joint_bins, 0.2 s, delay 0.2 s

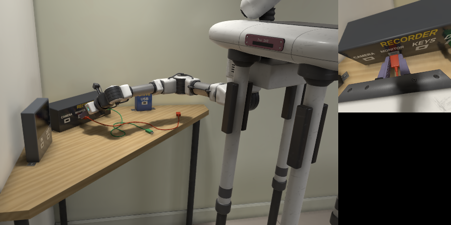R joints 0 86 -90 99 -147 77 81, 741 472 56, 73 34 -59, 42 -91 -1, 22. Torso joints 581. Base. Camera -597 885 559, 79 -52 -33, -53 -84 4

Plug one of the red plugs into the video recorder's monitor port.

126 128 128 121 129 124 125 0 128 128 128 128
